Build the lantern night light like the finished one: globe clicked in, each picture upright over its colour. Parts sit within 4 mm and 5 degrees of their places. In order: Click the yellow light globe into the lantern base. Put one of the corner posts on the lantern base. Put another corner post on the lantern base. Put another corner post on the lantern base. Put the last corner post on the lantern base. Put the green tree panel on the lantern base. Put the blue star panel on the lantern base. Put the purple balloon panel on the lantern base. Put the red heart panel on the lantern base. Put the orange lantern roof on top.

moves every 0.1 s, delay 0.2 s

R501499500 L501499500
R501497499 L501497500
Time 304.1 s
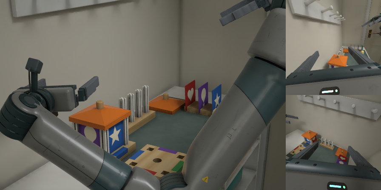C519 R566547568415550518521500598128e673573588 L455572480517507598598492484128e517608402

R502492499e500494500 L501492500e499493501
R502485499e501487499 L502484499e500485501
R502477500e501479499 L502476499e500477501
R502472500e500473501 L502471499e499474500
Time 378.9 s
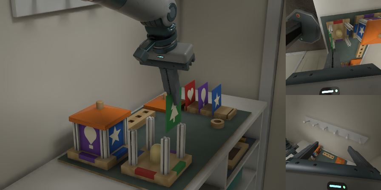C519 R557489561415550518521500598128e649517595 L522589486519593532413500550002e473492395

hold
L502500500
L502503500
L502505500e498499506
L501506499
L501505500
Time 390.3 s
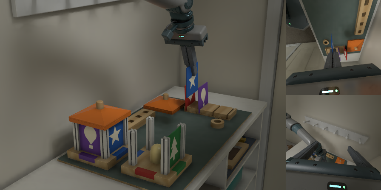C519 R558489562415550518521500598128e649517595 L539589552522592532414503551002e476495463

L462488446e484487438
L462490446500500501500
L462491446
L462494446500500502500
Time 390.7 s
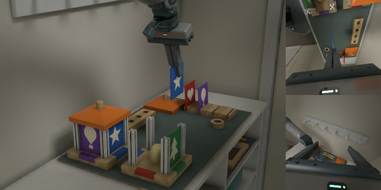C519 R558489562415550518521500598128e649517595 L525584532522592532414503551002e470491439

L462496446
L463499447e503495437
L465503450500499501500e506496442
L473510461
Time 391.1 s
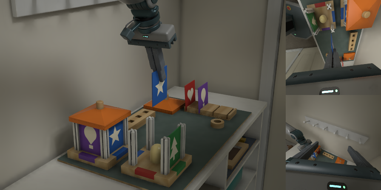C519 R558489561415550518521500598128e649517595 L512582515520592533414501551002e469489419

L482516473
L491515486
L497510495
L501504499
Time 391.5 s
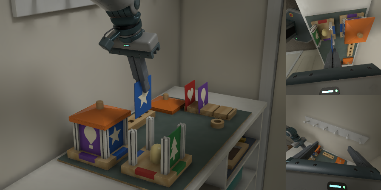C519 R557489561415550518521500598128e649517595 L501585500519592533413500550002e471489401

L502501500
hold
hold
hold
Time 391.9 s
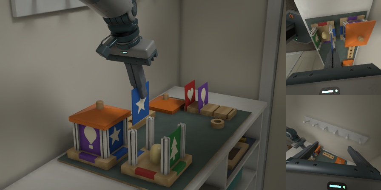C519 R557489562415550518521500598128e649517595 L500588498519593533413500550002e471490400

hold
L502501500
L503503500
L503504500
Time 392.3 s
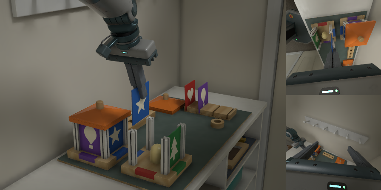C519 R557489561415550518521500598128e649517595 L500589498519592533413500550002e471490400

L503504500
L502504500
L502504500
L501504500
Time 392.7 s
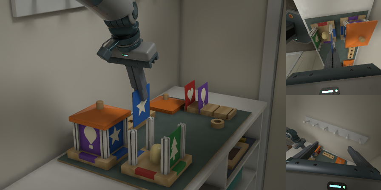C519 R557489561415550518521500598128e649517595 L500591499519592533413500550002e471491401

L501504500
L501505500
L502504500
L502502500
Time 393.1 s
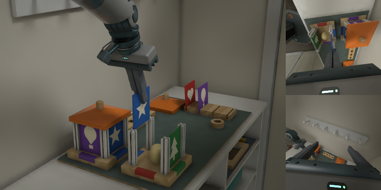C519 R557489561415550518521500598128e649517595 L500593499519592533413500550002e471492402

hold
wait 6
L502505500
L502511500
L501519499
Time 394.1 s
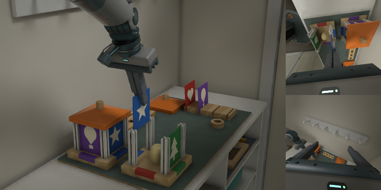C519 R557489561415550518521500598128e649517595 L500594499519592533413500550002e471492403

L501524499
L501528499
L501529499e499512514
L501529500e499512514
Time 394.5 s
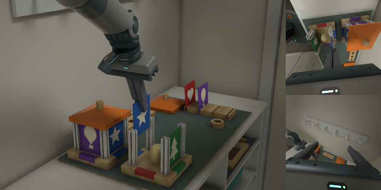C519 R557489561415550518521500598128e649517595 L500600499519592533413500550002e471495404

L501528500e499511515
L502525500e500512513
L502522499
L501514500
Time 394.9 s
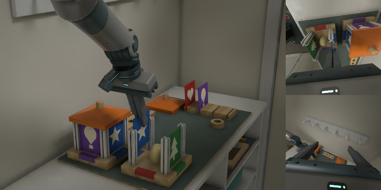C519 R557489561415550518521500598128e649517595 L500611499519592533413500550002e470499409

L501508499
L501502500
hold
hold
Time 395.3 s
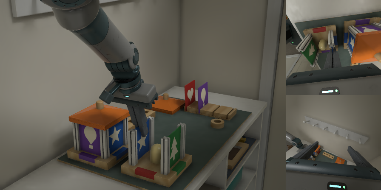C519 R557489561415550518521500598128e649517595 L500617499519592533413500550002e471503411

hold
L501500500500500500528
hold
hold
L502499499
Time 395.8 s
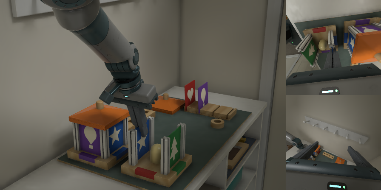C519 R557489561415550518521500598128e649517595 L500617499519593533413500550010e471503411

hold
hold
hold
L501498500
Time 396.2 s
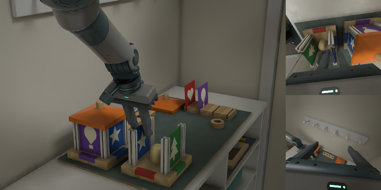C519 R557489561415550518521500598128e649517595 L500618499519592533413500550030e471503411

L500494498
L499488496
L498479493
L496471491
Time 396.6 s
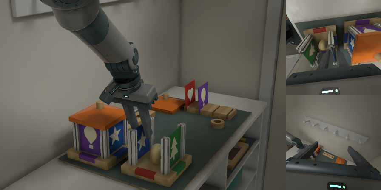C519 R557489561415550518521500598128e649517595 L500617498519592533413500550030e471503411

L499468496
L506471508
L516477525e496494524
L524482541499501499500e494497542
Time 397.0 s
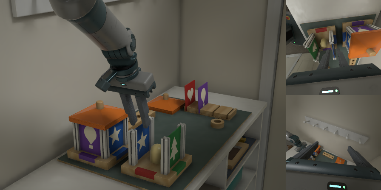C519 R557489561415550518521500598128e649517595 L499607496519592533413500550030e471498405

L529486551e495500556
L532489555e498503562
L534492556500500499500
L534494555500500499500
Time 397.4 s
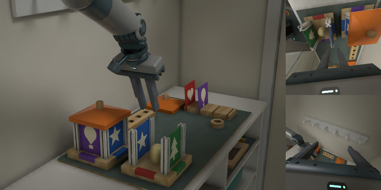C519 R557489562415550518521500598128e649517595 L508601514520593532414501551030e469497422

L533496556500500499500
L534497556500501499500e512507564
L533498557e516506565
L534499556500501499500e519506563
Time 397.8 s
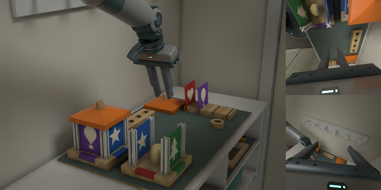C519 R557489561415550518521500598128e649517595 L519599532521593531414503551030e471499439

L533500556500500499500e523508562
L533501556500500499500
L533502556500500499500
L533503555
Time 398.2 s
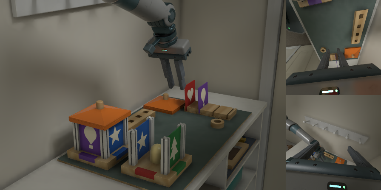C519 R558489562415550518521500598128e649517595 L531600553523592530414504552030e477501462

L534504555500500499500e535513552
L533506554e539513552
L533508554e542515549
L532512552500501500500e546519546
